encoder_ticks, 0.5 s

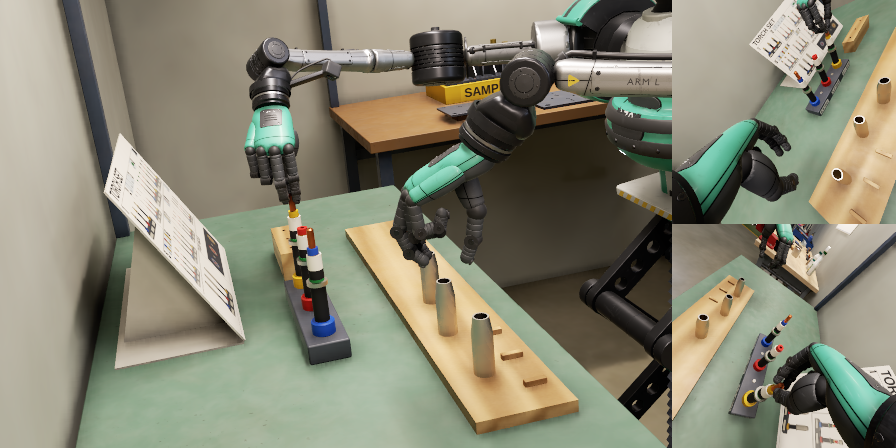R joints 98 19 -76 41 110 -79 -56, 648 -89 170, -1 1 -100, 22 98 0, 4, tips 15 37 124, 24 55 126, 6 55 125, -10 40 66, -21 39 60. L joints 125 74 -110 106 98 -58 1, 523 289 179, 0 1 -100, -87 50 1, 34, tips 15 -22 124, 24 -71 125, 6 -71 125, -10 -40 66, -21 -39 59. Torso joints 249. Base. Camera 774 1106 519, -15 -93 -32, -97 20 -12
3158,2262,1189,2519,3302,1148,1413,4,15,37,124,24,55,126,6,55,125,-10,40,66,-21,39,60,3466,2888,800,3249,3163,1386,2062,34,15,-22,124,24,-71,125,6,-71,125,-10,-40,66,-21,-39,59,249,0,0,2048

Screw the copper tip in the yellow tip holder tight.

3164,2221,1196,2444,3309,1107,1340,0,16,47,121,23,51,124,6,50,123,-10,40,63,-20,39,56,3465,2888,800,3248,3165,1386,2060,34,15,-22,124,24,-72,125,6,-71,125,-10,-41,65,-22,-39,59,249,0,0,2048
